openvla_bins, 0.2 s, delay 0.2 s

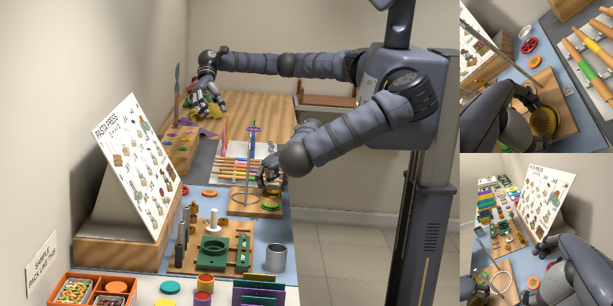R -50 -138 1904, 45 87 -21, -69 18 -70, 62, tips 15 8 124, 24 85 125, 6 86 125, -10 40 66, -22 39 60. L 132 105 1870, -7 95 31, 99 4 10, 45, tips 15 -11 124, 24 -71 126, 6 -71 125, -10 -43 55, -22 -42 50. Base. Camera 1521, 6 -95 -31

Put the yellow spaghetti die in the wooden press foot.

128 128 128 128 128 128 166 128 128 128 128 128 128 128 128 128 128 128 128 128 128 128 127 132 130 128 128 128 81 128 128 128 128 128 128 128 128 128 128 128 128 128 128 128 128 128 128
